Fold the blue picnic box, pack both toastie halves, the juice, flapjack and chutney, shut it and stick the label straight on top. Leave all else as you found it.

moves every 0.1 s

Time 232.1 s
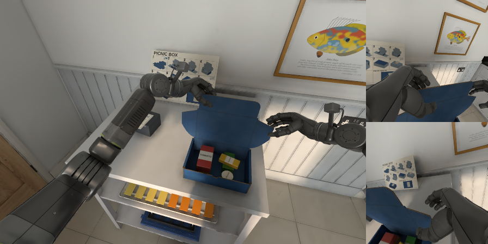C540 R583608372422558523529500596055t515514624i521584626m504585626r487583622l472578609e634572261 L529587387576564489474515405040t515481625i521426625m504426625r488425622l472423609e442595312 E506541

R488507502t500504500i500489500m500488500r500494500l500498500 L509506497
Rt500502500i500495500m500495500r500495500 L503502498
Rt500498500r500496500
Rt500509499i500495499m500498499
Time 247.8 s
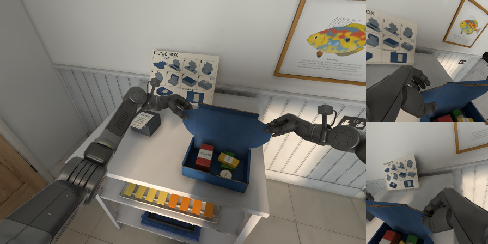C540 R581609372422558524529500596000t514538624i519551626m502550625r487549621l472549609e633573262 L507609396578557475471499404040t515481625i522426625m504426625r488425621l472423609e440597311 E506541

Rt502524489i500487495m503493496 Lt500493499i499504500m500505500r500505500l500505500
Rt502522490i500488495r501498499 Lm500505500l500505500
Rt501521491 Li500504500m500505500r500504500l500505500
Rt501520492i501489496m500493497 Lt500497500i500504500m500505500r500504500l500505500
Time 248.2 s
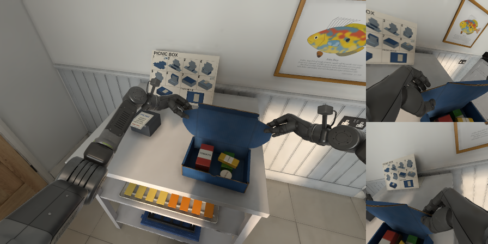C540 R581609372422558524529500596000t514538624i520551626m505550625r487549621l472549609e633573262 L507609396578557475471499404029t515474624i521430625m504431625r488430621l472429609e440597311 E506541

Rm500494497 Lm500505500r500504500l500505500
Rt500519492i500490496 Lt499497500i500504500m500505500r500504500l500505500
Ri498492497r500499499 Lt499497500i500503500m500505500r500504500l500505500
Lt500497500i500504500m500505500r500504500l500505500
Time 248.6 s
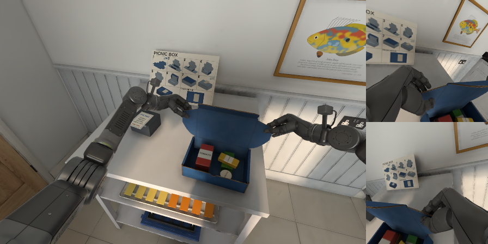C540 R581609372422558524529500596000t515537624i521550626m504550625r487549621l472549609e633573262 L508609396578557475471499404019t515471624i521435625m504438625r488436621l472437609e440597311 E506541

Lt500497500i500504500m500505500r500504500l500505500
Lt500497500m500505500r500504500l500505500
Rt501519493 Lt500496500i500504500m500505500r500504500l501506500
Rr500499500 Lt500496500i500504500m500505500r500504500l501506500
